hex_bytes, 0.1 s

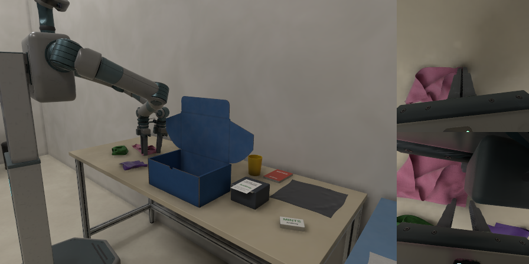R -344 509 1608, -2 100 2, 51 2 -86, 36. L -263 513 1657, -14 99 1, 51 8 -86, 3. Base. Camera 528, 0 23 97, 100 0 0

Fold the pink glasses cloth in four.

8037FD805800800800B85800800800800800800FDA800800800
